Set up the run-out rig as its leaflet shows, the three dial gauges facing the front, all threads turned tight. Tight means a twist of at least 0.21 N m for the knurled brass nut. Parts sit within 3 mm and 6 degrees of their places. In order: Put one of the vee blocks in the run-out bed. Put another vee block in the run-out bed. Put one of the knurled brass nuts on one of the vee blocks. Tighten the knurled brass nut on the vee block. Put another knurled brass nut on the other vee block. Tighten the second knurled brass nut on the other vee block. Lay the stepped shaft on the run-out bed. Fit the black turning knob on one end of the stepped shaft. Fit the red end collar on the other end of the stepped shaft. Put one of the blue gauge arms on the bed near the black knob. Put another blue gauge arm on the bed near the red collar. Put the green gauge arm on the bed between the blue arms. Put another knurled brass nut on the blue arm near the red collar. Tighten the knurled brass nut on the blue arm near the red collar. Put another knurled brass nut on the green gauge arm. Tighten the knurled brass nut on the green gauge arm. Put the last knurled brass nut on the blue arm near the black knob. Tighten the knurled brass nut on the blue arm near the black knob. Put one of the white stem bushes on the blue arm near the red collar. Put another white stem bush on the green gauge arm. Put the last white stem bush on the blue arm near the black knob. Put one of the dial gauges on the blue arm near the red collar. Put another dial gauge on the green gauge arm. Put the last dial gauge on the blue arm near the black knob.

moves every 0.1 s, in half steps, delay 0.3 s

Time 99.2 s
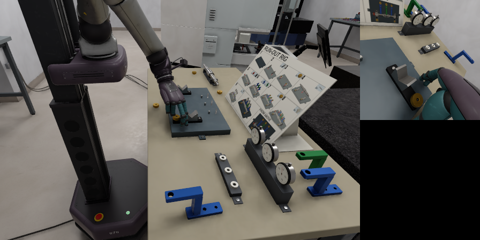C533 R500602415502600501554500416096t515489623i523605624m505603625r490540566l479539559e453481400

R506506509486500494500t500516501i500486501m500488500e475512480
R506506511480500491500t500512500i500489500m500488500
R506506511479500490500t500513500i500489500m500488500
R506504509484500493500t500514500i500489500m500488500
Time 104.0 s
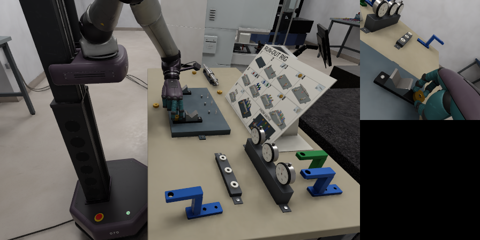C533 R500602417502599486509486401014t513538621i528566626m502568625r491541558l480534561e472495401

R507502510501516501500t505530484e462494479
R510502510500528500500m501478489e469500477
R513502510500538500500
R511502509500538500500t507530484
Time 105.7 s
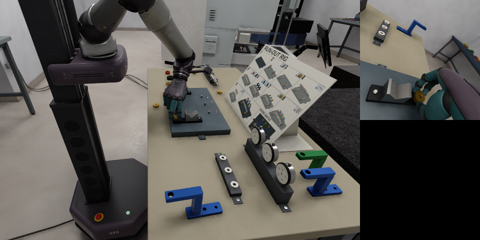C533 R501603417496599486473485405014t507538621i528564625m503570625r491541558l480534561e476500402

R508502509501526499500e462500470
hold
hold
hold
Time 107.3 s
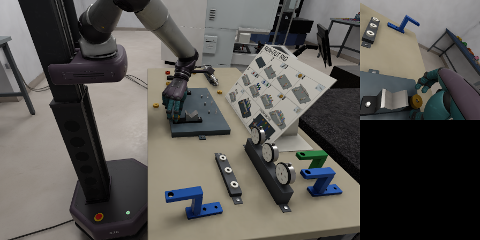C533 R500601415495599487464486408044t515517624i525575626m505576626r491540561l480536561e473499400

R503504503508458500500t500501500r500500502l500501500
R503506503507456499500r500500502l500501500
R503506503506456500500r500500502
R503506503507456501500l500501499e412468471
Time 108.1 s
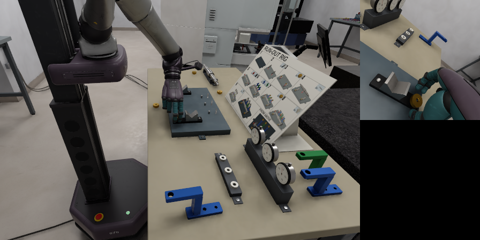C533 R500601415499600495515495401041t515519624i524574626m506575626r490540566l478539560e462492397

R503504503506470500500
hold
hold
hold
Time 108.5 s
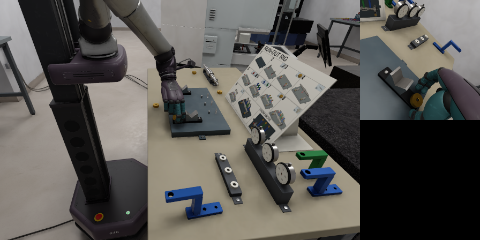C533 R500602415500600499536499407041t515519624i524574626m506575626r490540566l478539560e457490395

hold
hold
R504508507486502494500t500505500i500494500m501494500e477508486
R504508513475500489500e504522490
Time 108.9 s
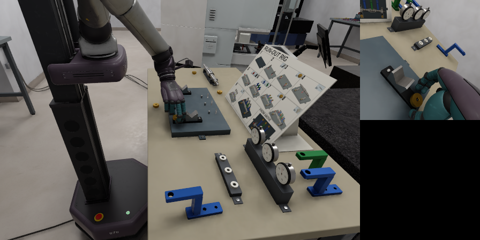C533 R500602415500600500540500408041t515519624i524574626m506575626r490540566l478539560e454488395

R506508514475500489500t500505500i500494500m500494500
Rt500504499i499497499m500497499
Rt501516496i499492498m499492497r500500498l501501498
R504504504499500499500t500504499i500497499m500497499r500501500l501500500
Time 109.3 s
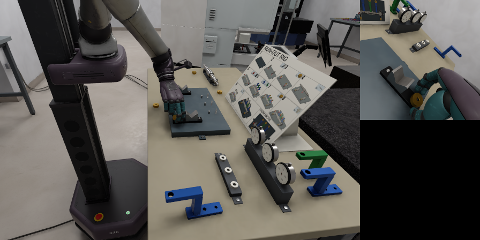C533 R499602415504600491540491409031t515523624i524569626m507570626r490540566l478539560e458491395

Rt501511497i499494499m500494498r500500498l500500498
Rt499497501i500504501m500502501r500500501l500500501
Rt500503500i500500501m500498500
Rt502521494i499491497m499490496r500500499l500500499
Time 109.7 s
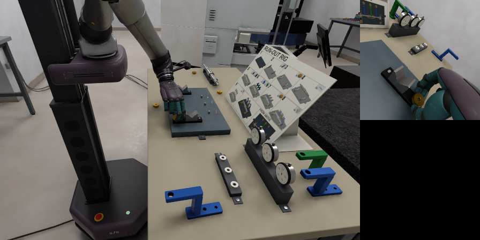C533 R500602416506599487540486409023t515528623i524565625m506566625r490541565l479539559e462494396

Rt504537484i498481494m499482492r500500497l501500497
Rt505540480i497480492m499480490
Rt505540479i497480492m500478490r500500497l501501497
Rr500500497
Rl500500498
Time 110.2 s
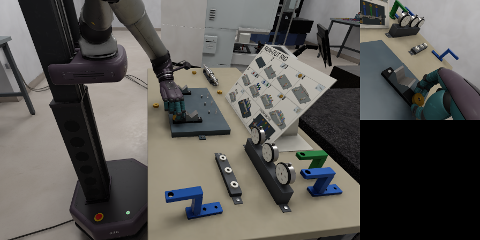C533 R500602416506599487540486409019t516530623i524563625m505565625r490540563l479539557e462494396

Rm496477489r500500497l500500498
hold
Rr500501497l500501498
Rl502498504
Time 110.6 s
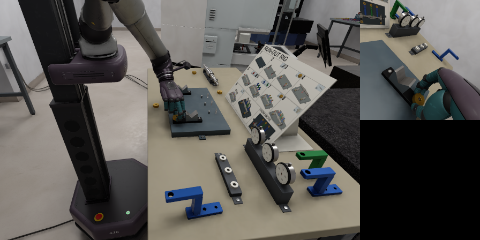C533 R500602416506599487540486409018t516531623i524563625m510566625r490540560l479540554e462494396

Rm496476488l502498504
Rl502498504
Rl502498503
Rt504540479l502497503
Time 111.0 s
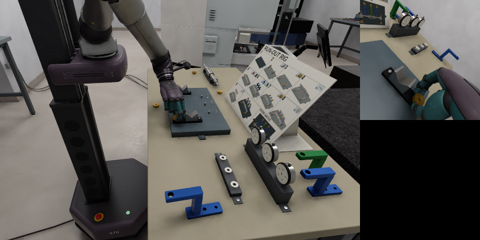C533 R500602416506599487540486409018t516531623i523563624m510566625r490541557l480538556e462494396

Rl502497503
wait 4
R501502507500514500500
R499502510500528500500
R499502516499538501500
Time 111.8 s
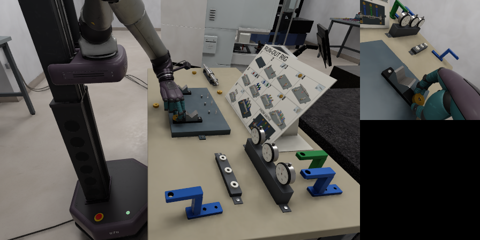C533 R500602416506599487540486409019t516531623i524562624m510566625r490541557l481534560e462494396

R497504520499542501500e490510487
R497502520500542500500
R497502520500542500500
R497502517500542500500
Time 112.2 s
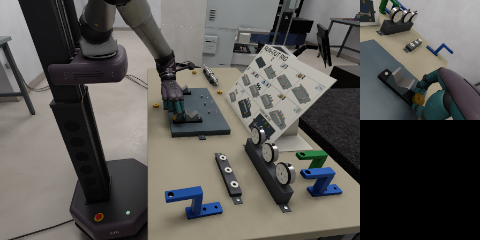C533 R500602416504599486526486404019t514531623i524563625m511567625r490541557l481534560e465495397

R497502517500540500500
R496502516501528501500
R494502514501516501500
Rl500500501
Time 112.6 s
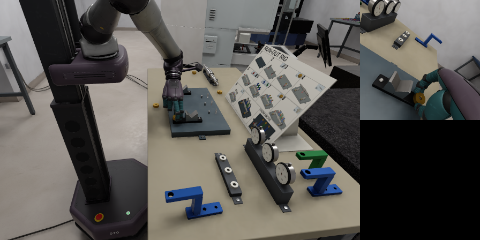C533 R501602417501599485499485401017t509535622i524564625m513570626r490541557l481534560e472500398

hold
hold
R494504514503516503500
R493504516503526503500e462500473
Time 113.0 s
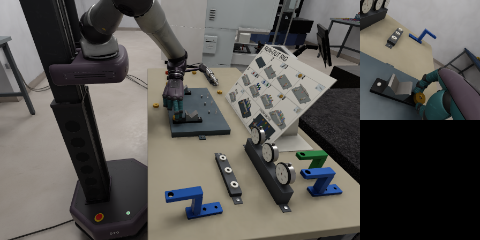C533 R501602417500599485493485401017t508536622i525564625m514571627r490541557l481534560e473501399

R493502516503526503500e462502473
hold
hold
hold
R490504507t511526488i496485494m493477491
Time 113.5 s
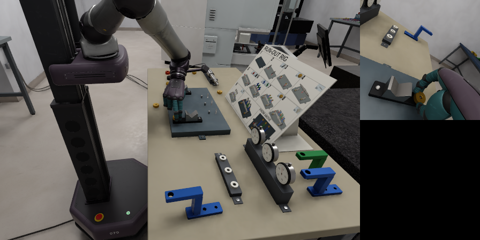C533 R501602417499599485483485403016t506537621i525564625m514572627r490541557l481534561e474503398

R493504499t504509497i499495499m498492498
R494504494t500499500i500501500m500501500l500501500
R496500493t500497500i500503500m501503500l500501500
R504480501t500497500i499505500m501505500l501500500
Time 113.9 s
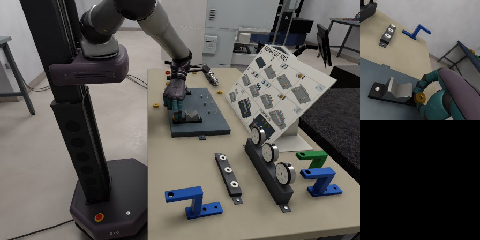C533 R501602417499599485482485403017t506536621i525564625m514572627r490541557l481534561e473503398

R513460513t504489501i499507499m497504499r500500502l500501500
R518462516t507488502i499507500m495499499r500499506l499502499
Rt507491502i499503500m495497499l499503500
R510498504m496496499l500503499
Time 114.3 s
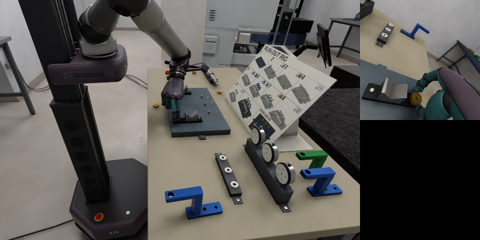C533 R500599417498599486481486403027t507531622i525569625m514576627r490541557l480535560e471500398

Rt502500501i499498500m497498499r500500502l500502500
Rr500500502
Rt501500500
Rt501496501i500505502m499496498
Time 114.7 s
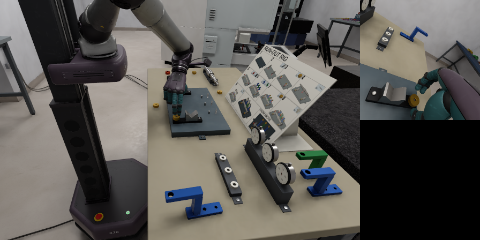C533 R501596417497599486481486403037t513521624i524573625m508573626r490540563l479538560e471498399

Rt501486502i498516502m498483487
Rt501475501i496526500m499472467r500500501
Rt501472498i495527497m500477458
Rt500479497i494518497m501489465r500500501
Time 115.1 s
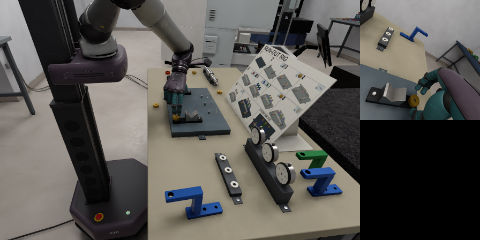C533 R501596417497599486481486403040t515517625i523578627m506566621r490540564l479539560e471498399

Rm501498485
Ri497502499m500499494
Rm500500497
R503500506t500505501i499495501
